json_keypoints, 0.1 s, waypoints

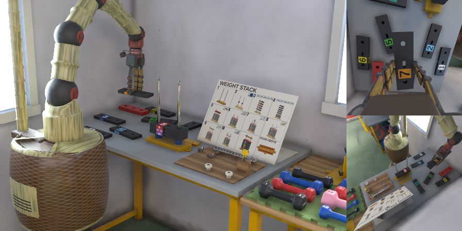R 608 139 893, -8 0 -100, -99 -11 8, 56. Base. Camera -1257 -1561 1562, 75 58 -30, 62 -79 1
{"arm": {"points": [617.8, 138.7, 1012.7, 645.3, 142.8, 889.9, 570.1, 134.4, 896.3]}, "base": [0.0, 0.0, 0.000]}

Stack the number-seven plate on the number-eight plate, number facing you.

{"arm": {"points": [600.0, 92.3, 1063.3, 622.6, 93.5, 940.8, 556.8, 86.7, 946.7]}}
